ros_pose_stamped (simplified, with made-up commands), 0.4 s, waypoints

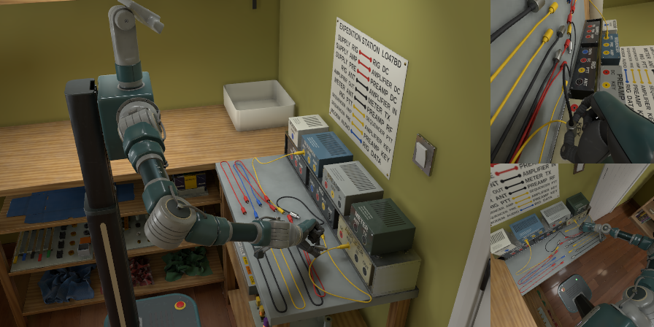R 543 -366 67, 71 -19 -68, 31 95 5, 6, tips 19 31 107, 18 59 109, 7 45 63, -10 43 56, -22 41 51. Base. Camera 72 -1411 1031, 19 84 -51, 97 -23 -1
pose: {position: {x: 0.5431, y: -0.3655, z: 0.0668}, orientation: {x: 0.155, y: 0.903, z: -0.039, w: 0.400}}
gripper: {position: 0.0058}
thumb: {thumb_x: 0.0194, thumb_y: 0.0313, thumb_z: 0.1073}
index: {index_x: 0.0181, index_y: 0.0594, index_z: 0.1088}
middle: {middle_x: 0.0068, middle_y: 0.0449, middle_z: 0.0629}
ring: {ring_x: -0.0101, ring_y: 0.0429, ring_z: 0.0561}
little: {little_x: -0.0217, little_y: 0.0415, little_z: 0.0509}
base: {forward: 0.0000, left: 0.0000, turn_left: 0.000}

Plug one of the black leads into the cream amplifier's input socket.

pose: {position: {x: 0.5788, y: -0.3998, z: 0.0745}, orientation: {x: 0.042, y: 0.910, z: 0.027, w: 0.412}}
gripper: {position: 0.0000}
thumb: {thumb_x: 0.0190, thumb_y: 0.0364, thumb_z: 0.1042}
index: {index_x: 0.0195, index_y: 0.0523, index_z: 0.1050}
ring: {ring_x: -0.0104, ring_y: 0.0426, ring_z: 0.0558}
little: {little_x: -0.0213, little_y: 0.0415, little_z: 0.0509}
base: {forward: 0.0003, left: 0.0000, turn_left: 0.001}
